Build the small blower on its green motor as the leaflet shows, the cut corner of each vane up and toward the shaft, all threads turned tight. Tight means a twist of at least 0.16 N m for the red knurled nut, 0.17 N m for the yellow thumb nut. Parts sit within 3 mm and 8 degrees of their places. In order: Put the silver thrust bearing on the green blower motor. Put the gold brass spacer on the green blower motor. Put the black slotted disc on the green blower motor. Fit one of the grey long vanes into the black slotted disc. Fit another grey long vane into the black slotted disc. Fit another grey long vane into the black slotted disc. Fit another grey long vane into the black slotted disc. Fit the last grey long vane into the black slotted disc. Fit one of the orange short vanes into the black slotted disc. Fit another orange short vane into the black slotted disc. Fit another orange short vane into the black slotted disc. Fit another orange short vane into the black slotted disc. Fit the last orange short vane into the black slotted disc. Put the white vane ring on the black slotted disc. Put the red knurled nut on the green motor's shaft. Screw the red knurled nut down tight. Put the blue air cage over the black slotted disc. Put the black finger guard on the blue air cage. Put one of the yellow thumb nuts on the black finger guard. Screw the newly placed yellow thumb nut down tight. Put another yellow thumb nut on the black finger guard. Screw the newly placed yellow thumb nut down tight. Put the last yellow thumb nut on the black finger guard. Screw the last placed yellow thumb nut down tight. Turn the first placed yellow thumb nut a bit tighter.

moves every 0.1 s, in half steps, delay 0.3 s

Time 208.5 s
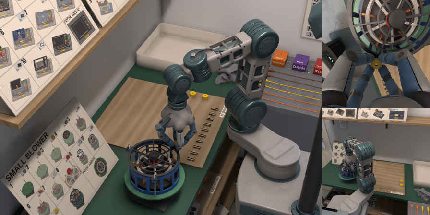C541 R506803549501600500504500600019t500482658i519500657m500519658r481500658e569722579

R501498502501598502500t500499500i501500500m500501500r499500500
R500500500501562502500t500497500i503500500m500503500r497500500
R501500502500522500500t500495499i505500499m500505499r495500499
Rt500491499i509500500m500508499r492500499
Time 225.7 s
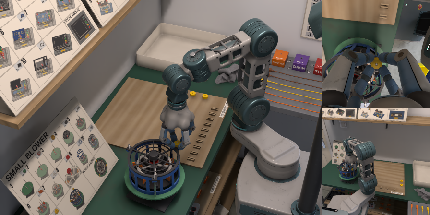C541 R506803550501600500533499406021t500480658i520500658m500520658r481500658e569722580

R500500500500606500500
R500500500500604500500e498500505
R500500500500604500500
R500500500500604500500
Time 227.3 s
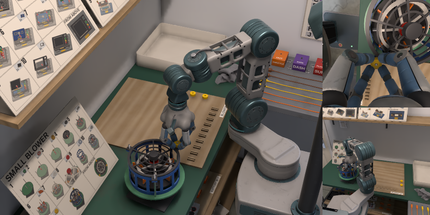C541 R506804550500600500465500594018t500481657i519500658m500519657r481500657e570722580

R500498500500604500500t500506497i490500495m501491495r508500496
R498500501502606499500t500502499i496500499m500497499r503500499
R500498500502600499500t500499500i501500500m500501500r499500500
R500500500500564500500t500497500i503500500m500503500r497500500
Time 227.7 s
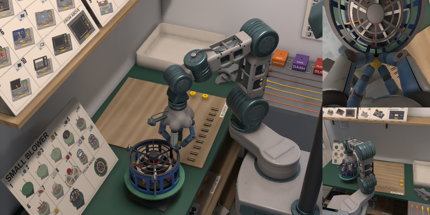C541 R506804550500600500549500587019t500481657i519500658m500519657r481500657e569722580

Rt500495499i505500499m500504499r496500499
Rt500492500i508500499m500507499r493500499
Rt500494500r495500500
Ri504500500m500503500
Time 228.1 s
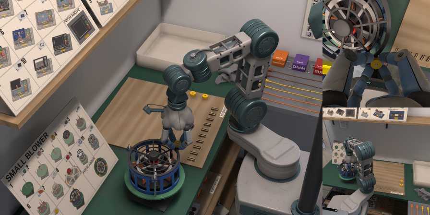C541 R506804550500600500578500562028t500477657i523500658m500523657r477500657e569722580

R501496502t500501500i498500500m500499500r500500501
R502484508t500504499i492500498m500493498r505500498
R506472522t500499500i499500500m500501500r500500501
R515472556500496500500t500500501m500501500r500500501
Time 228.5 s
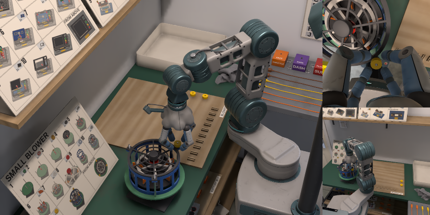C541 R506803550500600500578500563036t500472657i528500658m500527657r473500657e569722580

R524478592500488500500t500499501m500502501r498500501
R532492618500472500500
R534504626500460500500
R535512627502452499500
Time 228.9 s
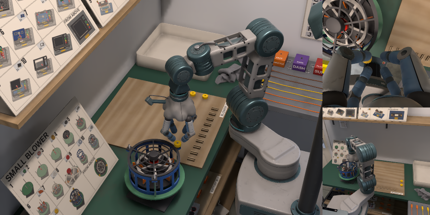C541 R509798561500600500575500566034t500473658i526500657m500526657r474500658e577722583

R535518627503450501500
R535524627503448501500
R535528627502448499500
R532532627502448499500
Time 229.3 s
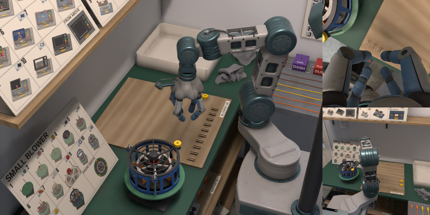C541 R516800588500600500550500587034t500473658i526500657m500526657r473500658e587722584

R531536625501450502500e491498528
R533538624501450502500
R533540624503448501500
R530542623503448501500
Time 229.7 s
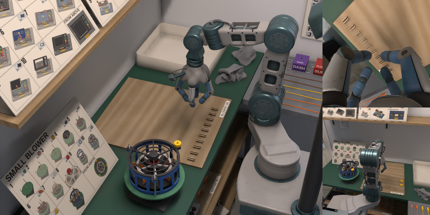C541 R525808619500600499509501600034t500473658i526500657m500526657r473500658e587722587

R530544623503450501500
R531552620503456501500
R527562613503464501500
R520578589502478499500
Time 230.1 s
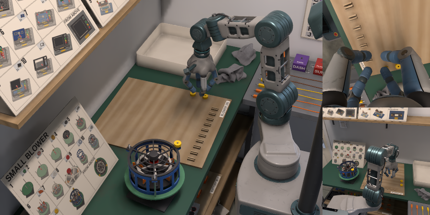C541 R532817645499600499472501596034t500473658i526500657m500526657r473500658e582724598

R516588565
R507576533503498501500
R499554510
R497528499
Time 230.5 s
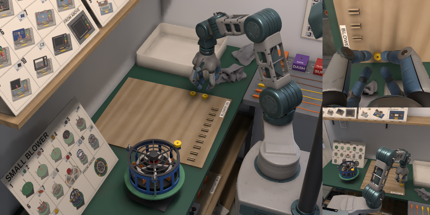C541 R537833662500600499460501591034t500473658i526500657m500526657r473500658e576730613

hold
hold
hold
R498510501e502506503
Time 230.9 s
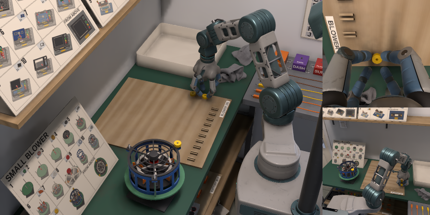C541 R537839663500600500459500591034t500473658i526500657m500526657r473500658e574733616

R498520501e500512509
R498524501500498500500
R497522499
hold
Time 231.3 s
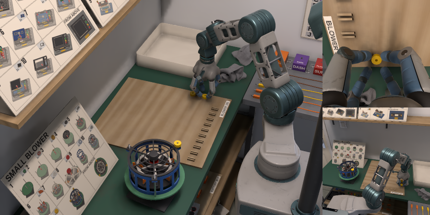C541 R537841663500600500459500591034t500473658i526500657m500526657r473500658e574734617

R502504499t500505500i495500500m500495500r505500500
hold
Rt500506500i495500500m500495500r505500500
Rt500506500i495500500m500495500r506500500
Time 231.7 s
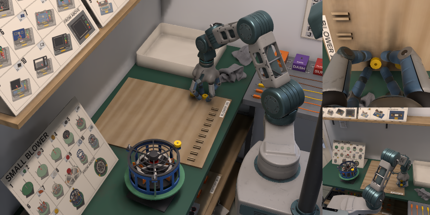C541 R536844663500600500459500591029t500476658i524500657m500524657r475500658e573735618

Rt500506500i495500500m500495500r505500500
Rt500502499i499500499m500499499r502500499
Rt500504497i494500497m500494497r506500497
Rt500507496i490500495m500490495r510500495
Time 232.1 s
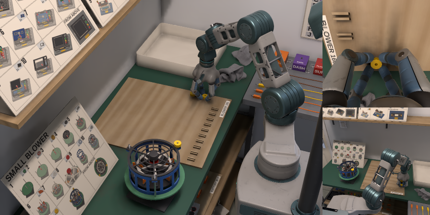C541 R536844663500600500458500591022t500480659i520500658m500521658r479500658e573735618

R500496500
R500480500t500506497i491500496
R496458497500498500500
R487428482500488500500
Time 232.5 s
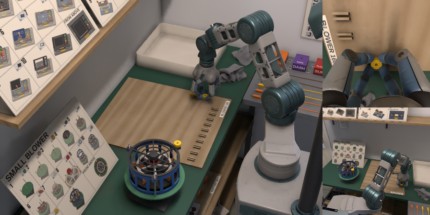C541 R536843663500600500458500591021t500481657i520500657m500521657r480500658e573735618

R477406463500472500500
R463402438500448500500
R451412420499426498500
R445424410499410498500
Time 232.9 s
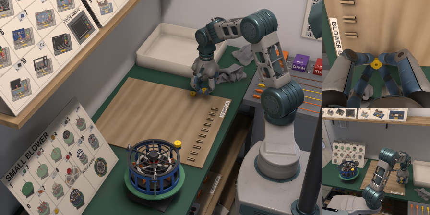C541 R534829659499600500450499586021t500481657i520500657m500521657r480500658e576730611

R442430404499402498500
R441432403499400498500
R438432402499398498500
R438430402497398499500
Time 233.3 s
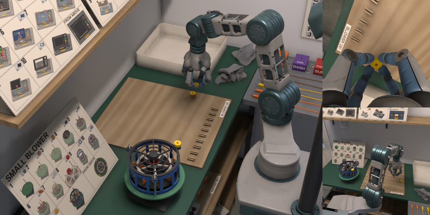C541 R523812641499600500409499541021t500481657i519500657m500521657r480500658e578725599

R442426404497400499500
R443426406500400500500
R446430411500404500500
R456446430499424498500
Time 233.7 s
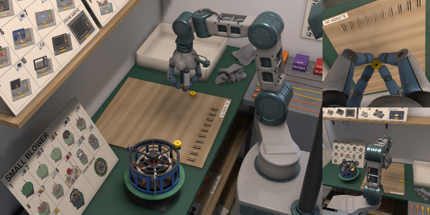C541 R510797620500600500405500468021t500481657i519500657m500521657r480500658e576723593

R471464452499448498500
R478474464497462499500e480504502
R479474466498464501500
R478476469500464500500e477498488
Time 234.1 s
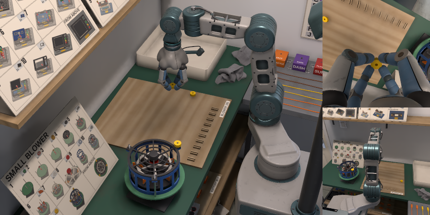C541 R500784604500600500440500420021t500481657i519500657m500521657r480500658e571723589

R479480466500464500500e474492471
R477484467500468500500e475492452
R481484470500470500500e478494444
R483484466499470498500e480498461
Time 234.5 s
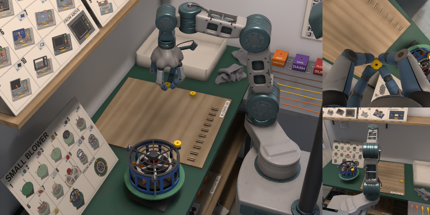C541 R496779597500600500463500407021t500481657i519500657m500521657r480500658e567722587

R483478466499470498500
R482480471500470500500
R479484466500466500500t500505498i491501496m500490495r510501495
R460480437500442500500
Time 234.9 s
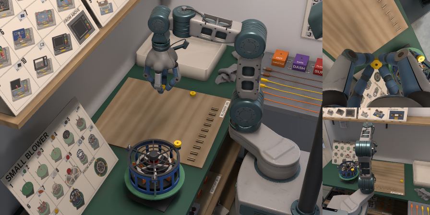C541 R492776591500600500483500402021t500481657i519500657m500521657r480500658e562722579

R442478404500416500500i491501496r509501495
R431492390500402500500i491501496r509501496
R433508389500400500500
R436532394498406501500
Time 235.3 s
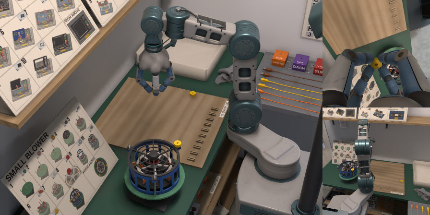C541 R482771575500600500534500406020t500481657i520500657m500520657r480500657e554722576

R440554401498414501500
R452578422498434501500
R467592445498456501500
R484580472499478503500
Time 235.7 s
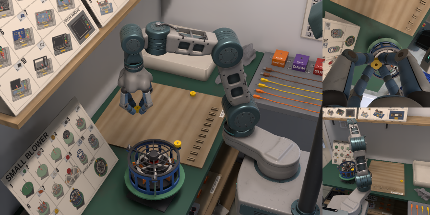C541 R470777555501600500582500443020t500481657i520500657m500520657r480500657e539725568

R495556491501492502500
R501528502
hold
hold
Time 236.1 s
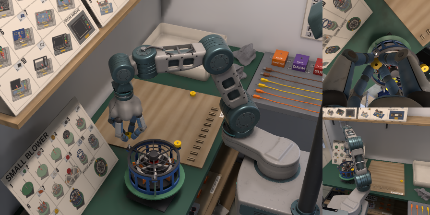C541 R465794547501600501593499462020t500481657i520500657m500520657r480500657e535727565

R500500500
hold
R499504503
R499510503
R501512502
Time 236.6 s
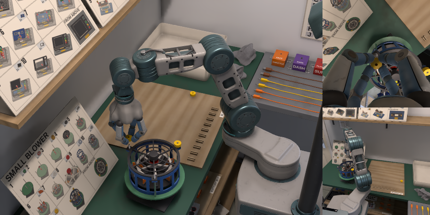C541 R465795547501600501592500462020t500481657i520500657m500520657r480500657e535727565

R500512500
R500510500
R500510500i491501496r509501496
R500510500i491501496r509501496
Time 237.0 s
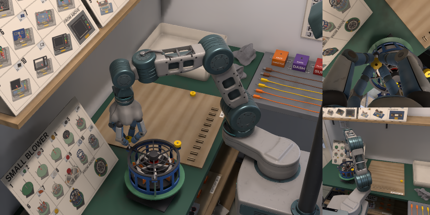C541 R465797548501600501592500461020t500481657i520500657m500520657r480500657e535727565

R500512500i491501496r509501496
R500512500i491501496r509501496
R501510502i491501496r509501496
R501510502t500505498i491501496r509501496
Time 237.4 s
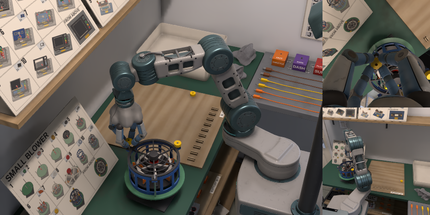C541 R465799548501600501592500461020t500481657i519500657m500520657r480500657e534727565

R500510500i491501496r509501496
R500512500i491501496r509501496
R500510500i491501496r509501496
R500506500i491501496r509501496
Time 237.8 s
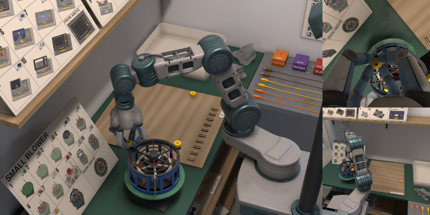C541 R465801548501600501592500461020t500481657i519500657m500520657r480500657e534727566

Ri491501496r509501496
Ri491501496r509501496
Ri491501496r509501496
R500504500500506500500t500506498i489501495m500489495r511501495
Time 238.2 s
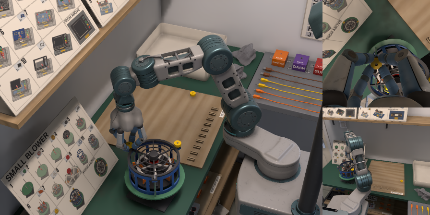C541 R465803548500600500592500461020t500481657i519500657m500520657r480500657e534727566

R500504500500542500500t500507497i488501494m500488494r512501494
R500502500500582500500i488501494r512501494
R500502500500602500500i488501494r512501494e497502499
R500502500502608499500i488501494r512501494
R500502500502608499500i488501494r512501495
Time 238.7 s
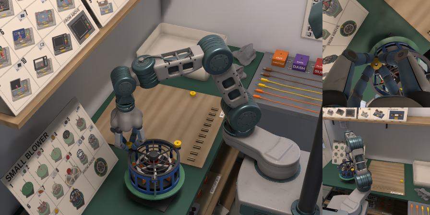C541 R465803548500600500570500429020t500481657i519500657m500520657r480500657e534727565

R499502498500606500500i488501494r512501494
R500502500500606500500i488501494r512501495
R500502500500606500500i488501494r512501495
R498502501501606502500i488501494r512501495
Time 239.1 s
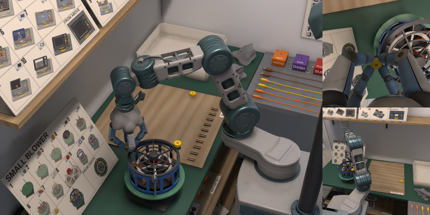C541 R465803548501600500508500400020t500481657i519500657m500520657r480500657e534727565

R498502501501606502500i488501494r512501494
R500502500500606500500i488501494r512501495
R498502501500606500500i488501494r512501495
R498502501500606500500i488501494r512501495
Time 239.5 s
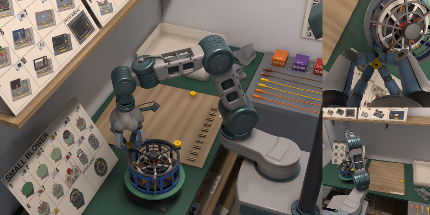C541 R466803548500600500428500431020t500481657i519500657m500520657r480500657e535726563

R498502501500606500500i488501494m500488495r512501494e498500497
R498502501500606500500i488501494r512501494
R498502501501606502500i488501494r512501494
R498502501501606502500i488501494r511501494
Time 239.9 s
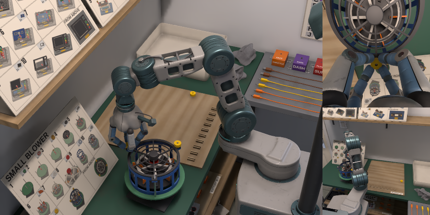C541 R466803548500600500400500492020t500481657i519500657m500520657r480500657e535725561

R498502501500604500500i488501495r512501495
R498500501500604500500i488501495r512501495
R500500500500606500500i488501495r512501495
R500502500501606502500i488501494r512501494
